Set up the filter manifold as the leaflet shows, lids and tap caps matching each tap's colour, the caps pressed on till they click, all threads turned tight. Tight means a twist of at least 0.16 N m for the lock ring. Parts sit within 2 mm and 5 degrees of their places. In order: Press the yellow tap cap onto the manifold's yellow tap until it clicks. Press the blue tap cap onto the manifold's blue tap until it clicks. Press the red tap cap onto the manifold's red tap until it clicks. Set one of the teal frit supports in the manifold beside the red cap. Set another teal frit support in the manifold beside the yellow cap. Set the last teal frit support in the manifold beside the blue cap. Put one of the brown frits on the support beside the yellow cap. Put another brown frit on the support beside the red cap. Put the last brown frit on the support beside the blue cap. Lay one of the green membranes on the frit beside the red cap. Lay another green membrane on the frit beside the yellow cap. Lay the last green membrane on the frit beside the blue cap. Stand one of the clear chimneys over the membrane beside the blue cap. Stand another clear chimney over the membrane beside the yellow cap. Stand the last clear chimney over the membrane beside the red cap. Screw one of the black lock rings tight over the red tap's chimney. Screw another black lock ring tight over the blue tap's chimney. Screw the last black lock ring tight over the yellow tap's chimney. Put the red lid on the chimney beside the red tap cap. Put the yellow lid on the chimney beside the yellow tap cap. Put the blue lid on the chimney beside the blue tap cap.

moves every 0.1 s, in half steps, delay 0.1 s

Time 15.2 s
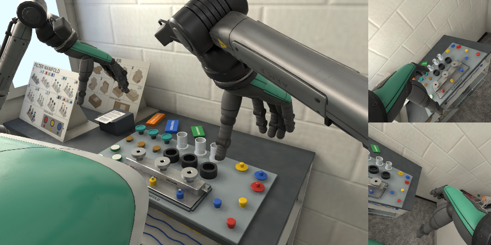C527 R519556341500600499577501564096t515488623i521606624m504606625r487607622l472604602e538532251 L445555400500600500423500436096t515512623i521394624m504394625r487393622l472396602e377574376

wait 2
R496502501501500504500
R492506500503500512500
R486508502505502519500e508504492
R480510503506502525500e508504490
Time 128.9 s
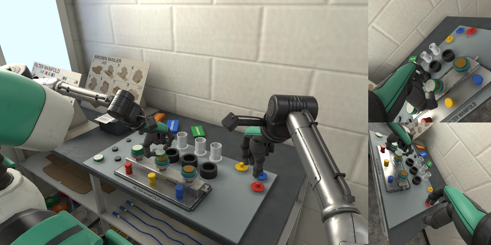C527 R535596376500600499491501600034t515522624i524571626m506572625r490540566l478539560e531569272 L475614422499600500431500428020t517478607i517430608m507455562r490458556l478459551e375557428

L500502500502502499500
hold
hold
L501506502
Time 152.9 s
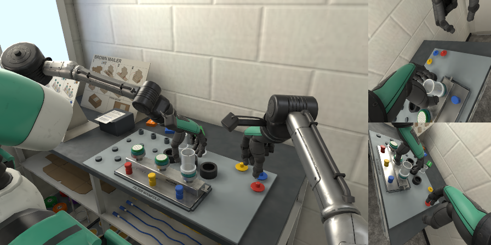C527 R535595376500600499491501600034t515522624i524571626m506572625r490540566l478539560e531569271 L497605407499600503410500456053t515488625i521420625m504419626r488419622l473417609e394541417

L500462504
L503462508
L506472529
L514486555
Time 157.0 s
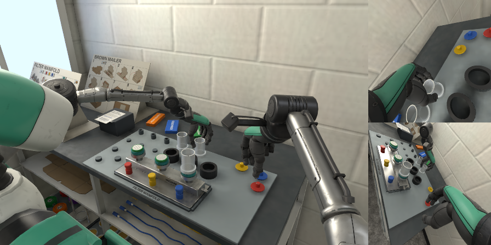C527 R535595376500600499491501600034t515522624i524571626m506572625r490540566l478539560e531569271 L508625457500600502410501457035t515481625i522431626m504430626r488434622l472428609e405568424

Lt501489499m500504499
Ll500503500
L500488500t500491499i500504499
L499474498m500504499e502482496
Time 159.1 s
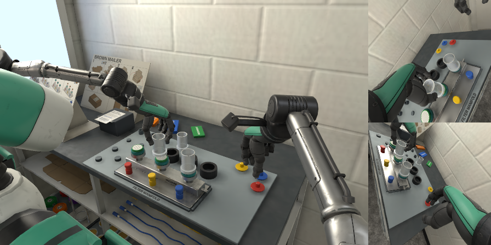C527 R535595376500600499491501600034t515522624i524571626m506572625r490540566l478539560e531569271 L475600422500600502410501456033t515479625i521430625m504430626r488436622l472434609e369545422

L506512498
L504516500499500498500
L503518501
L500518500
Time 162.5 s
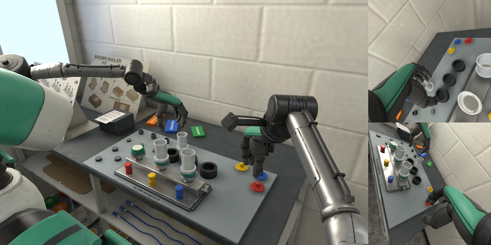C527 R535595376500600499491501600034t515522624i524571626m506572625r490540566l478539560e531569271 L484601447500600501410501457053t515488625i521419626m504419626r488419622l472417610e377550425

L533554597e554544511
L529558583
L519548557
L508540528
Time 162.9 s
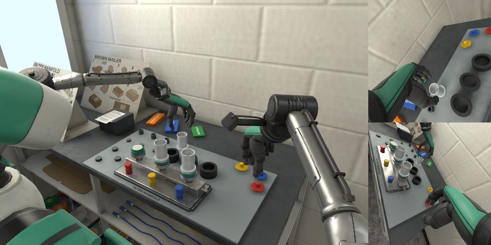C527 R535595376500600499491501600034t515522624i524571626m506572625r490540566l478539560e531569271 L491612466500600501410500457053t515488625i521419626m504419626r488419622l472417610e389560428

L504520510
L501506502500500500500
hold
hold
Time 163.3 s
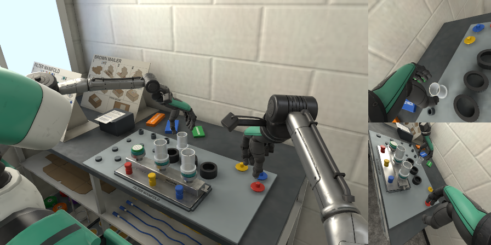C527 R534595376500600499491501600034t515522624i524571626m506572625r490540566l478539560e531569271 L491616469500600501410500457053t515488625i521419626m504419626r488419622l472417610e391564428

L498506501
L495514503
L494518502501500502500
L497520499
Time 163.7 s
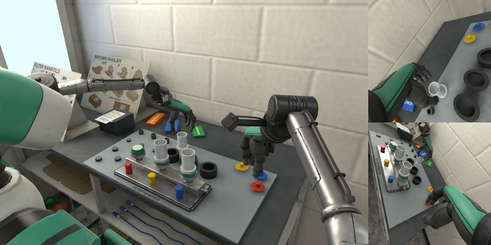C527 R535595376500600499491501600034t515522624i524571626m506572625r490540566l478539560e531569271 L491618469500600501410500457053t515488625i521419626m504419626r488419622l472417610e391564428

L499524498
L499528498
L500524500
L500518500
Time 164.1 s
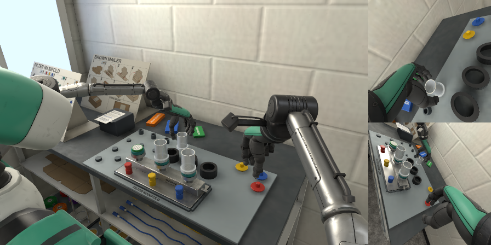C527 R535595376500600499491501600034t515522624i524571626m506572625r490540566l478539560e531569271 L491623469499600501410500457053t515488625i521419626m504419626r488419622l472417610e391566429

L500510500
hold
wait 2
Lt500495500i500505500m500506500r500505500l500504500
hold
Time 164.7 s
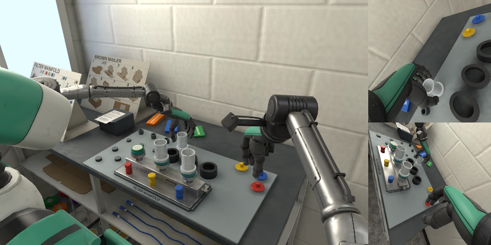C527 R535595376500600499491501600034t515522624i524571626m506572625r490540566l478539560e531569271 L491625469499600501410500457053t515488625i521419626m504419626r488419622l472417610e391567429

Li500505500m500506500r500505500
Lt500496500i500505500m500506500r500505500l500504500
Lt500496500i500506500m500506500r500506500
Lt500496500i500506500m500506500r500506500l500504500
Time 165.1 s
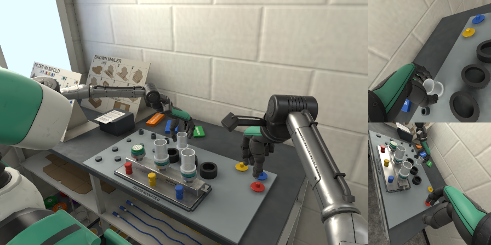C527 R535595376500600499491501600034t515522624i524571626m506572625r490540566l478539560e531569271 L491625469499600501410500457042t515483625i521425626m504426626r488425622l472421610e391567429

Lt500495500i500506500m500506500r500506500l500504500
Lt500499500i500506500m500501500r500506500l500504500
Lt500495499i500502499m500502499r500506500l501508500
Lt500490498i500503499m500502498l501508500
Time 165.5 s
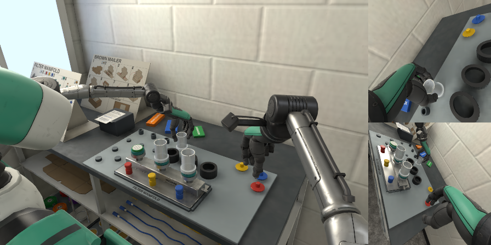C527 R535595376500600499491501600034t515522624i524571626m506572625r490540566l478539560e531569271 L491625469499600501410500457035t515481625i521431626m504431626r488432622l472427610e391567429

Lt501485497i500504498m500504498
Lt501487498i500506499
L499490498t501488498i500508499m500506499r500501500e499490498
L497476499e498482497
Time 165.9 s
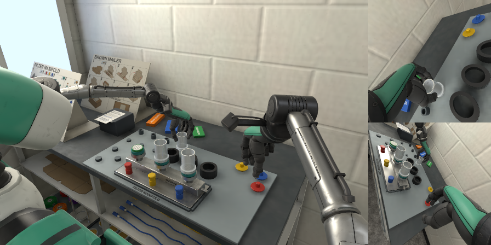C527 R535595376500600499491501600034t515522624i524571626m506572625r490540566l478539560e531569271 L491625469499600501410500457033t515479624i521430625m504430626r488436622l473434610e391567429

L491456494i500508498
L480434484
L461428468
L445430454
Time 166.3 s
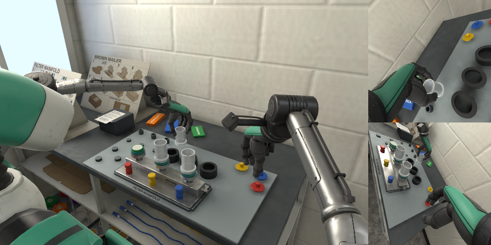C527 R535595376500600499491501600034t515522624i524571626m506572625r490540566l478539560e531569271 L489617468499600502410500457033t515479625i521431626m504431626r488437622l473434610e388563429

L433440443e416458491
L426452438e414464488
L422462436
L420470433499500503500
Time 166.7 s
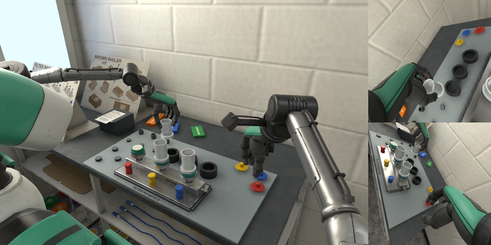C527 R535595376500600499491501600034t515522624i524571626m506572625r490540566l478539560e531569271 L476604456500600502410501457033t515479625i521431625m504431626r488437622l473435610e371554427

L422478433
L426486438e422502481
L439496449
L458504463
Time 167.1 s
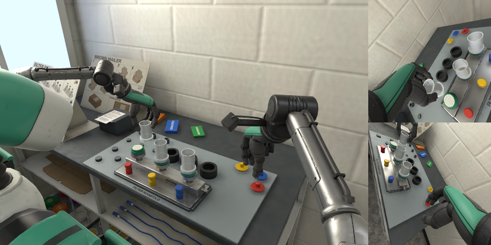C527 R535595376500600499491501600034t515522624i524571626m506572625r490540566l478539560e531569271 L459599442500600502410501457033t515479625i521431625m504431626r488437622l473435610e353554424

L476508480
L490504492
L499500498500500500500
L500500500
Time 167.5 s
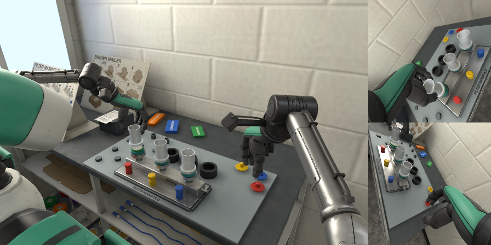C527 R534595376500600499491501600034t515522624i524571626m506572625r490540566l478539560e531569271 L453600437500600501410500457033t515479625i521431625m504431626r488437622l473435610e347555422

hold
hold
hold
L503506501
L504512500501500502500
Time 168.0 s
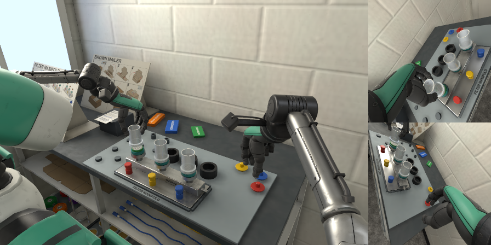C527 R535595376500600499491501600034t515522624i524571626m506572625r490540566l478539560e531569271 L453601437500600502410501457033t515479625i521431625m504431626r488437622l473435610e347556422

L503516498
L502518499
L500518500
L498514501
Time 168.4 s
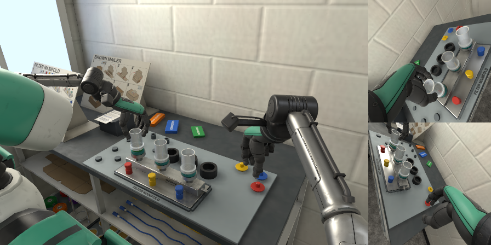C527 R535595376500600499491501600034t515522624i524571626m506572625r490540566l478539560e531569271 L454604437499600502410500457033t515479625i521431625m504431626r488437622l473435610e348556423

L500508500
hold
hold
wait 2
Lt500491498i499505499m501504498
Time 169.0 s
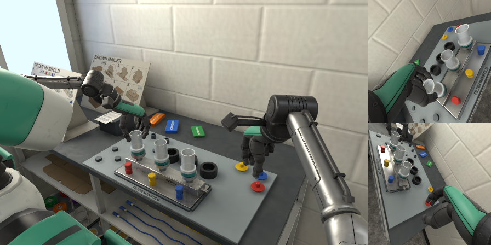C527 R535595376500600499491501600034t515522624i524571626m506572625r490540566l478539560e531569271 L454606437499600502410500457033t515480625i521431625m504431626r488437622l473435610e348557423

Lt500497500i500502500m500501500
Lt500501500i500499500m500499500r500499500l500499500
Lt500501500i500499500m500499500r500498500l500498500
Lt500501500i500498500m500498500r500497500l500497500
Lt500502500i500497500m500497500r500497500l500497500
Lt500505500i500494500m500493500r500493500l500493500
Lt500509500i500490500m500489500r500486500l500483500
Lt500513500i500486500m500485500r500480500l500480499
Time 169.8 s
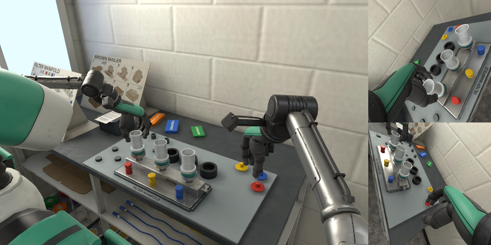C527 R535595376500600499491501600034t515522624i524571626m506572625r490540566l478539560e531569271 L454606437499600502410500457039t515482625i521427626m504428626r488434622l473431610e348557423

Li500488500m500488500r500485500
Lm500493499r500489499
Lm500497499
hold
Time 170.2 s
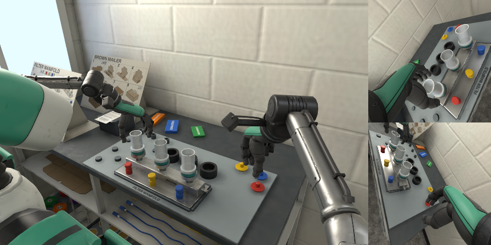C527 R535595376500600499491501600034t515522624i524571626m506572625r490540566l478539560e531569271 L454606437499600502410500457068t515495625i521412626m504412626r488413622l473411609e348557423

L499498498
L499494498
L500478500
L501460502500498500500e501484494
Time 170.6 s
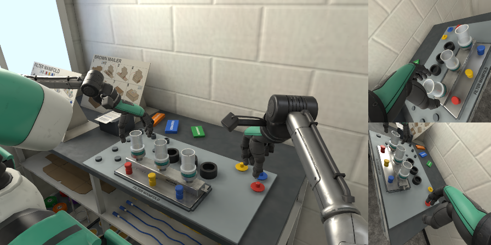C527 R535595376500600499491501600034t515522624i524571626m506572625r490540566l478539560e531569271 L454605437499600502410500457070t515496625i521411626m504410625r488411621l473410609e348557423

L507444503500492500500e509472492
L519440507500484500500e522466493
L542460518500474500500e549464500
L569492530500468500500e579464505
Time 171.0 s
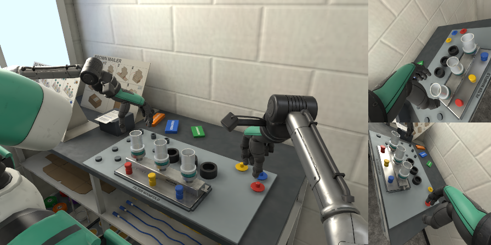C527 R534595376500600499491501600034t515522624i524571626m506572625r490540566l478539560e531569271 L456595438499600502413500451070t515496625i521411626m504410625r488411621l473410609e350552422

L584532539499462498500e597472507
L585564541499456498500
L572590535501454497500
L557604526502454499500
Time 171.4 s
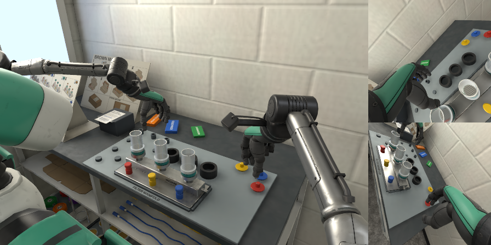C527 R535595376500600499491501600034t515522624i524571626m506572625r490540566l478539560e531569271 L472599446499600501429500429070t515496625i521411626m504410625r488410621l473410609e370546423

L537600517502458499500e579518502
L521586511501466497500e561516499
L508560505501478497500
L502534499500488500500
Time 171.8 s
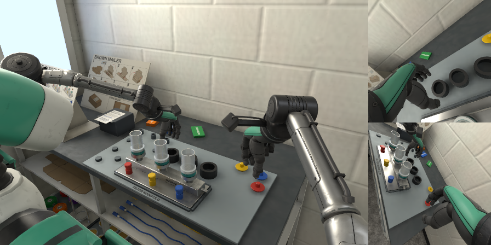C527 R535596376500600499491501600034t515522624i524571626m506572625r490540566l478539560e531569271 L481619450500600501453501411070t515496625i521411626m504410625r488410621l473410609e387549424

L499516498500494500500
hold
hold
hold
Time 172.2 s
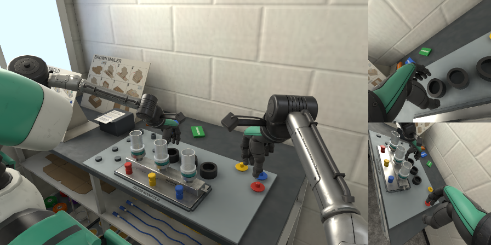C527 R534595376500600499491501600034t515522624i524571626m506572625r490540566l478539560e531569271 L481624450500600501459501409070t515496625i521411626m504410625r488410621l473410609e389551424

L499506503
L499512506503500501500
L498518504
L500518500
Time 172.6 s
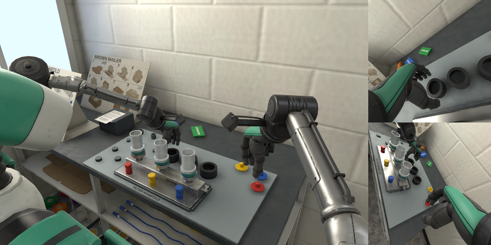C527 R535595376500600499491501600034t515522624i524571626m506572625r490540566l478539560e531569271 L481626451500600502459502409070t515496625i521411626m504410625r488410621l473410609e389552424

L500522500
L500524500
L500522500
L499516498
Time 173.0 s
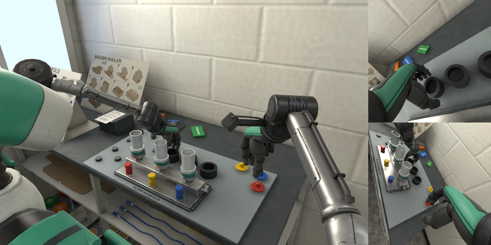C527 R535595376500600499491501600034t515522624i524571626m506572625r490540566l478539560e531569271 L481631451500600502459502409070t515496625i521411626m504410625r488410621l473410609e390554425

L499510498
hold
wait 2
Lt500497500i500504500m500505500r500506500l500507501
hold
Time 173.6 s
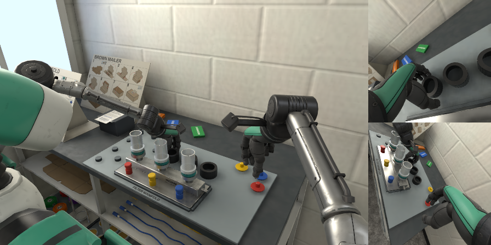C527 R535595376500600499491501600034t515522624i524571626m506572625r490540566l478539560e531569271 L481633451500600502459502409070t515496625i521411626m504410625r488410621l473410609e391555425

Lt500497500i500504500m500505500l500506500
Lt500497500i500504500m500505500r500505500l500504500
Lt500497500i500504500m500505500r500505500l500504500
Lt500497500i500504500m500505500r500505500l500505500
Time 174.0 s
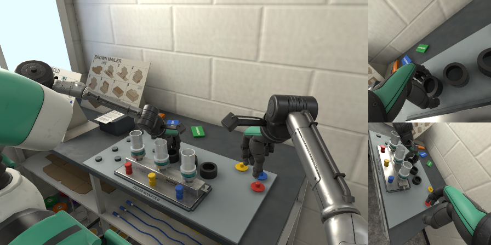C527 R535595376500600499491501600034t515522624i524571626m506572625r490540566l478539560e531569271 L481633451500600502459502409061t515493625i521416626m504416625r488417621l473418609e391555425

Lt500497500i500505500m500505500r500505500
Lt500496500i500505500m500505500r500505500l500504500
Lt500500499i500500499m501500500l500501500
Lt500493500i500502500m500501500
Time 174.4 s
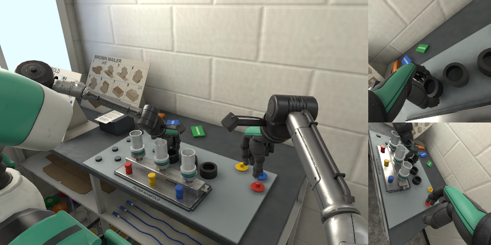C527 R535595376500600499491501600034t515522624i524571626m506572625r490540566l478539560e531569271 L481633451500600502459502409055t515491625i521420626m504422625r488423621l473423609e391555425

Lt500485499i499505499m500502499l500499500
Lt501481498i499509499m500504499
L500490500500496500500t501484498m500505499
L500472500500488500500t501483498i500512499m500508499r500503500l500502500
